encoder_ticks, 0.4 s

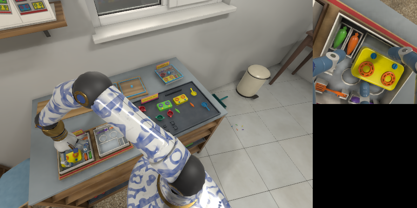R joints -27 53 22 86 -12 52 -37, 404 361 54, -19 1 -98, 4 100 1, 74, tips 0 -42 146, 42 24 146, -39 22 147. Torso joints 514. Base. Camera 7 118 780, 55 -27 -79, -44 -90 0
1736,2646,2303,3030,1910,2639,1629,74,0,-42,146,42,24,146,-39,22,147,514,0,0,2048

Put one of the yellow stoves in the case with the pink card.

1749,2651,2322,3041,1932,2656,1618,73,0,-44,147,38,22,146,-39,22,147,514,0,0,2048
